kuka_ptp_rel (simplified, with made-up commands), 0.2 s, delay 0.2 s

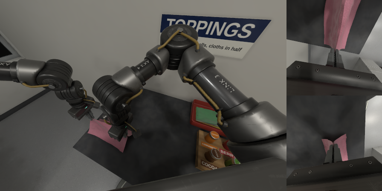R joints 107 -11 -100 117 -71 9 161, 330 48 103, 0 0 -100, -84 55 0, 3. L joints 113 33 -118 122 -67 8 53, 452 233 102, 0 0 -100, -84 54 0, 3. Torso joints 671. Base. Head -9 46. Camera 130 -12 568, 69 -11 -72, -15 -99 0

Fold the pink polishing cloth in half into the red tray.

R: PTP_REL {A1 3.87, A2 0.78, A3 1.00, A4 0.31, A5 1.49, A6 3.53, A7 0.31}
R: GRIP(0.0)
L: PTP_REL {A1 2.94, A2 0.26, A3 1.08, A4 0.26, A5 -1.11, A6 3.38, A7 0.15}
L: GRIP(0.4)
